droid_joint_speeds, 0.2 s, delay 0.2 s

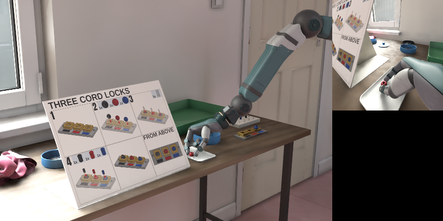R joints -22 68 78 -20 55, 730 312 17, 22 62 -75, 95 -33 0, 5, tips 15 32 124, 15 61 125, 6 44 70. Torso joints 605. Base. Camera 551 1752 563, 18 -95 -27, -98 -18 0

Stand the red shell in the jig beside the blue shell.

[0.03, -0.33, 0.30, 0.03, -0.27, 0.99, 0.000, 0.000, 0.000, 0.000, 0.000, 0.000, 0.000, 0.000, 0.000, 0.000, 0.000, 0.000, 0.00]
